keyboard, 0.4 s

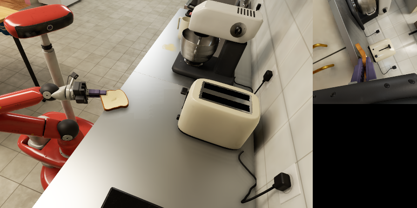R -172 614 627, 99 4 11, 6 -97 -22, 7. Camera 1538, 8 72 69, 99 -11 0

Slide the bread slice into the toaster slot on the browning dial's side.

> d7 r39 s3 i24 e4 j2
